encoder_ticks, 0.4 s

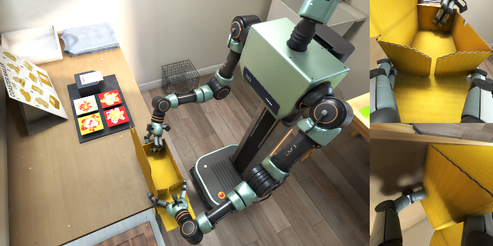R joints 6 -2 91 32 -70 -101, 554 -104 21, 44 52 -73, -25 85 46, 19, tips 0 -18 128, 12 19 129, -12 17 129. L joints 31 8 43 72 -87 -17, 557 105 22, 3 -91 -42, -100 -3 -1, 126, tips 0 84 140, 12 -79 144, -12 -77 145. Torso joints 747. Base. Camera 700 420 1028, -30 -49 -82, -90 43 7
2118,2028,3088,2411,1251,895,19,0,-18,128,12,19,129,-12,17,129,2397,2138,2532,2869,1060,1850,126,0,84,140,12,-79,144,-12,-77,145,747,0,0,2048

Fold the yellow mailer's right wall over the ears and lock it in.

2132,2040,3066,2438,1217,902,2,0,-5,121,12,8,125,-12,9,125,2397,2138,2534,2869,1059,1847,126,0,76,144,12,-76,145,-12,-68,149,746,0,0,2048
